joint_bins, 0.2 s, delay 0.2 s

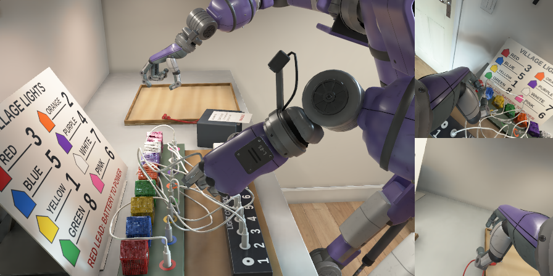R joints 135 75 -125 106 57 -38 67, 550 -354 137, 12 19 -97, 96 -25 7, 35, tips 15 12 111, 15 81 112, 6 44 74, -10 41 66. L joints 0 70 19 138 46 -51 113, 450 253 185, 41 -71 -58, -73 -63 26, 0, tips 17 -35 107, 19 -55 108, 6 -44 63, -10 -42 56. Torso joints 423. Base. Camera 463 772 465, -4 -92 -40, -100 5 -1

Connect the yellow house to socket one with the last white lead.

120 124 126 99 149 135 86 93 128 128 128 128 128 128 128 128 128 128 128 128 104 105 126 128 104 150 92 0 128 128 128 128 128 128 128 128 128 128 128 128 128 128 128 128
